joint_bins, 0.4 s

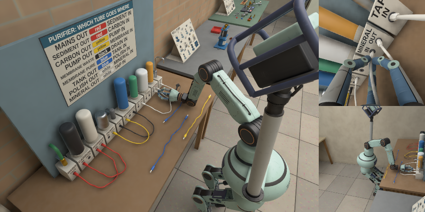R joints 30 53 101 -37 -73 -162, 628 -227 846, 99 9 -10, -11 6 -99, 3, tips 0 -11 148, 5 6 145, -7 6 146. Torso joints 204. Base. Camera 48 754 1766, 37 -63 -68, -86 -51 0

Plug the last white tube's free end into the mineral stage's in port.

125 128 118 127 145 134 0 128 136 122 128 128 128 128 128 128 128 128 128 128
